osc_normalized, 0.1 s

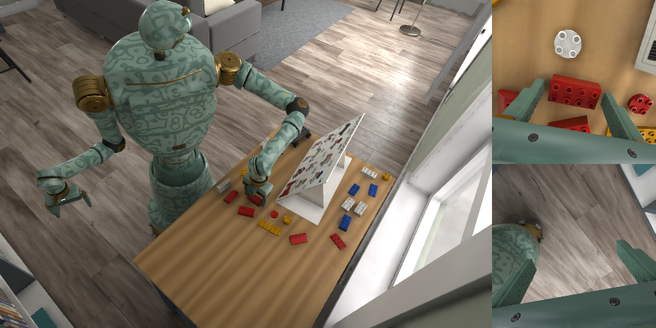R 194 -472 681, 1 0 -100, 5 -100 0, 110. L 466 222 763, -1 1 -100, 89 45 0, 78. Base. Camera 996 -115 1741, -56 29 -78, 40 91 6

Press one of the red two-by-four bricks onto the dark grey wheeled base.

[0.000, 0.000, 0.000, 0.000, 0.000, 0.000, -1.00, 0.004, -0.002, -0.004, 0.000, 0.000, 0.000, 0.31, 0.000, 0.000, 0.000]
